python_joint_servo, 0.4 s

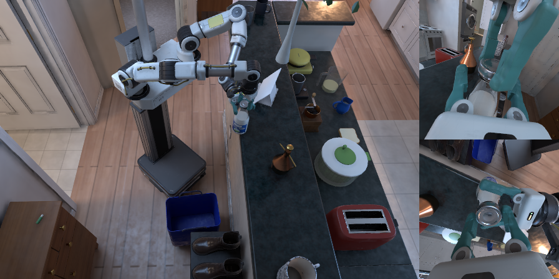R joints -4 55 56 49 138 -92 139, 536 64 1370, -1 0 -100, -99 11 1, 41. L joints 58 63 70 131 -22 -51 -46, 541 60 1338, 91 -41 1, -41 -91 0, 72. Torso joints 936. Camera 975 -666 2340, -36 42 -83, 73 69 3
right.servo_j([-0.077, 0.954, 0.975, 0.847, 2.408, -1.614, 2.423])
right.gripper.move(0.041)
left.servo_j([1.005, 1.094, 1.219, 2.288, -0.379, -0.893, -0.807])
left.gripper.move(0.072)
torso.move(0.936)

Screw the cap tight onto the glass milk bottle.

right.servo_j([-0.077, 0.948, 0.977, 0.846, 2.409, -1.619, 2.422])
right.gripper.move(0.033)
left.servo_j([1.028, 1.084, 1.224, 2.320, -0.378, -0.907, -0.807])
